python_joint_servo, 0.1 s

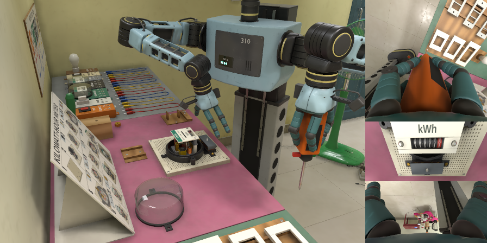R joints 100 22 -106 122 -76 66 33, 272 11 110, -22 13 -97, -48 -88 -1, 112, tips 19 -88 117, 19 91 116, -19 91 116, -19 -91 116. L joints 101 77 -82 102 -84 107 22, 432 393 258, 0 0 -100, 100 -9 0, 19, tips 19 17 130, 19 -18 130, -19 -17 130, -19 17 130. Torso joints 676. Base. Camera 1070 581 612, -67 -59 -45, -66 75 -1
right.servo_j([1.748, 0.389, -1.847, 2.133, -1.328, 1.150, 0.568])
right.gripper.move(0.112)
right.move_thumb(0.019, -0.088, 0.117)
right.move_index(0.019, 0.091, 0.116)
right.move_middle(-0.019, 0.091, 0.116)
right.move_ring(-0.019, -0.091, 0.116)
left.servo_j([1.759, 1.341, -1.427, 1.788, -1.460, 1.875, 0.381])
left.gripper.move(0.019)
left.move_thumb(0.019, 0.017, 0.130)
left.move_index(0.019, -0.018, 0.130)
left.move_middle(-0.019, -0.017, 0.130)
left.move_ring(-0.019, 0.017, 0.130)
torso.move(0.676)
base.move(0.000, 0.000, 0.000)

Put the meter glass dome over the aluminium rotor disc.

right.servo_j([1.752, 0.356, -1.835, 2.016, -1.307, 1.184, 0.543])
right.move_thumb(0.019, -0.082, 0.121)
right.move_index(0.019, 0.083, 0.121)
right.move_middle(-0.019, 0.082, 0.121)
right.move_ring(-0.019, -0.082, 0.121)
left.servo_j([1.760, 1.340, -1.426, 1.787, -1.459, 1.877, 0.381])
left.gripper.move(0.005)
left.move_thumb(0.017, -0.010, 0.116)
left.move_index(0.021, 0.025, 0.098)
left.move_middle(-0.016, 0.025, 0.098)
left.move_ring(-0.016, -0.026, 0.098)
